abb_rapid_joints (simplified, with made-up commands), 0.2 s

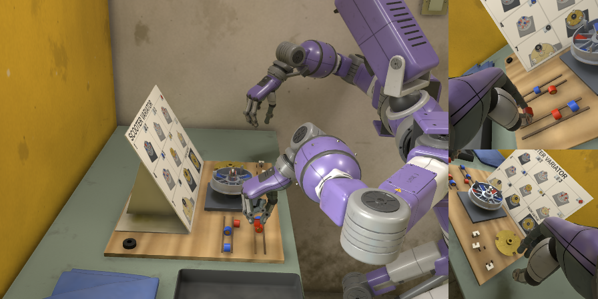R joints 127 83 -73 122 96 -68 5, 471 -271 149, 0 0 -100, 82 57 0, 29, tips 15 25 124, 23 69 126, 6 69 125, -10 40 66. L joints 124 62 -84 141 55 -90 86, 456 175 75, 0 -1 -100, -99 -14 1, 1, tips 15 -35 124, 16 -59 125, 6 -44 68, -10 -40 60. Torso joints 251. Base. Camera 440 1114 657, 9 -91 -40, -99 -11 2
T_ROB_R: MoveAbsJ [127.1,82.9,-72.9,121.6,96.1,-67.9,5.0], v10, fine, tool0;
T_ROB_R: g_MoveTo 28.5;
T_ROB_R: Set_thumb [14.7,25.0,124.3];
T_ROB_R: Set_index [23.5,68.5,125.6];
T_ROB_R: Set_middle [6.1,68.5,125.1];
T_ROB_R: Set_ring [-9.9,40.1,65.6];
T_ROB_L: MoveAbsJ [124.2,62.0,-84.0,141.2,55.4,-90.5,86.5], v10, fine, tool0;
T_ROB_L: g_MoveTo 1.4;
T_ROB_L: Set_thumb [15.2,-35.2,124.0];
T_ROB_L: Set_index [16.3,-59.4,125.4];
T_ROB_L: Set_middle [6.4,-44.0,68.0];
T_ROB_L: Set_ring [-10.2,-40.4,60.0];
Set_torso [250.6];
Set_base [0.0,0.0,0.0];

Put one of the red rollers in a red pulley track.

T_ROB_R: Set_thumb [14.9,25.1,124.3];
T_ROB_R: Set_middle [6.1,68.7,125.2];
T_ROB_R: Set_ring [-9.9,40.7,65.2];
T_ROB_L: MoveAbsJ [128.7,53.4,-82.4,137.1,60.5,-93.9,89.5], v300, fine, tool0;
T_ROB_L: g_MoveTo 0.0;
T_ROB_L: Set_thumb [16.5,-46.2,120.3];
T_ROB_L: Set_index [17.8,-48.5,122.0];
T_ROB_L: Set_middle [6.4,-43.9,65.7];
T_ROB_L: Set_ring [-10.2,-41.4,57.9];
